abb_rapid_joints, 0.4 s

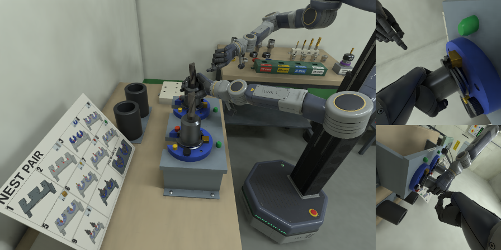R joints 77 70 -109 113 -31 -13 13, 561 -206 276, 97 -16 -17, 17 99 0, 0, tips 32 78 94, 29 110 121, 5 40 63, -10 38 59, -22 37 55. L joints 21 69 -95 66 13 0 -18, 694 -48 218, 94 -16 -31, 16 99 -3, 28, tips 18 -18 123, 21 -74 126, 3 -48 115, -11 -43 109, -20 -30 94. Torso joints 622. Base. Camera 806 675 656, -14 -76 -64, -99 16 3
T_ROB_R: MoveAbsJ [77.3,70.2,-109.2,112.6,-30.8,-12.9,12.8], vmax, fine, tool0;
T_ROB_R: g_MoveTo 0.0;
T_ROB_R: Set_thumb [32.4,78.5,94.4];
T_ROB_R: Set_index [28.6,109.6,121.4];
T_ROB_R: Set_middle [5.3,40.5,63.5];
T_ROB_R: Set_ring [-9.7,37.6,58.9];
T_ROB_R: Set_little [-21.8,37.3,54.7];
T_ROB_L: MoveAbsJ [20.9,69.0,-95.1,66.1,13.2,-0.4,-18.2], vmax, fine, tool0;
T_ROB_L: g_MoveTo 27.8;
T_ROB_L: Set_thumb [18.3,-18.2,122.7];
T_ROB_L: Set_index [21.0,-74.1,126.1];
T_ROB_L: Set_middle [3.3,-47.8,115.1];
T_ROB_L: Set_ring [-11.4,-43.3,109.5];
T_ROB_L: Set_little [-19.9,-30.2,93.7];
Set_torso [622.4];
Set_base [0.0,0.0,0.0];

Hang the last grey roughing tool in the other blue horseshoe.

T_ROB_R: MoveAbsJ [77.4,70.1,-109.3,112.9,-30.9,-13.1,12.7], vmax, fine, tool0;
T_ROB_R: Set_thumb [32.5,78.3,94.6];
T_ROB_R: Set_index [28.7,109.6,121.3];
T_ROB_R: Set_middle [5.3,40.5,63.4];
T_ROB_R: Set_ring [-10.4,37.4,58.5];
T_ROB_R: Set_little [-21.7,36.6,55.2];
T_ROB_L: MoveAbsJ [21.6,63.6,-90.6,69.2,9.5,-5.8,-21.7], vmax, fine, tool0;
T_ROB_L: g_MoveTo 12.8;
T_ROB_L: Set_thumb [15.5,-50.8,114.9];
T_ROB_L: Set_index [21.2,-62.0,124.8];
T_ROB_L: Set_middle [5.4,-41.4,110.9];
T_ROB_L: Set_ring [-9.2,-36.4,101.9];
T_ROB_L: Set_little [-12.6,-29.8,90.7];
